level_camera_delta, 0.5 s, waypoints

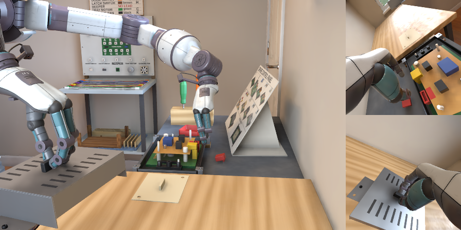R -224 245 671, 7 100 -2, 87 -7 -49, 4, tips 21 48 153, 34 71 154, 9 73 154. L 97 392 1228, 9 100 -2, 14 1 99, 24, tips 22 -27 153, 22 -89 154, 9 -55 92. Base. Camera 448, -1 25 97, 100 2 0

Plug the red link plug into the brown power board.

R501500500500500500496t505529488i496483492m498488495 L560534516498501477501t500499500i500500500m500500500 B500500500
